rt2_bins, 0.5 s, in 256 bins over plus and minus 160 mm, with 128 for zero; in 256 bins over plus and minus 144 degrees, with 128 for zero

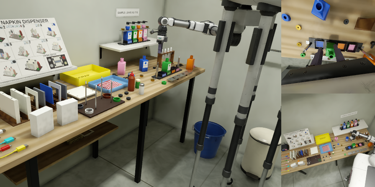R 654 284 176, -1 1 -100, 80 -59 -1, 36. Base. Camera -1061 1085 581, 86 -34 -38, -33 -94 8

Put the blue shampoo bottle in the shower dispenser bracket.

0 174 190 128 128 128 109 172 128 128 128
